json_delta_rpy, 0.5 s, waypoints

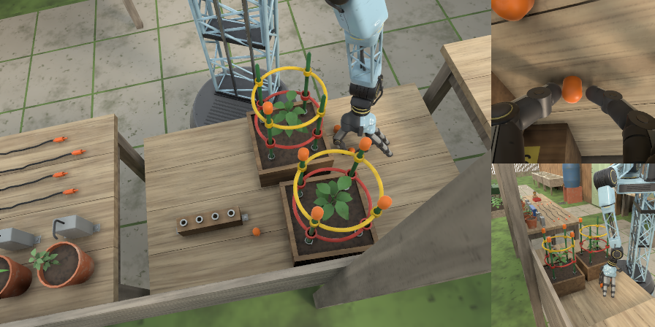R 281 594 26, 33 9 -94, -28 96 0, 30, tips 0 -27 176, 30 125 157, 0 27 178, -30 125 157. Base. Camera 903 534 1158, -36 -24 -90, -35 93 -11

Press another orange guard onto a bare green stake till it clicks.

{"arm": {"position": {"x": -0.2, "y": -1.0, "z": -0.3}, "rotation": {"roll": 0.1, "pitch": 0.0, "yaw": 0.0}, "grip": 0.04, "thumb": {"thumb_x": 0.0, "thumb_y": 14.1, "thumb_z": -4.3}, "index": {"index_x": 0.0, "index_y": -3.5, "index_z": 3.0}, "middle": {"middle_x": 0.0, "middle_y": -21.3, "middle_z": -7.1}, "ring": {"ring_x": 0.0, "ring_y": -2.5, "ring_z": 2.5}}, "base": {"forward": 0.3, "left": 0.0, "turn_left": 0.0}}
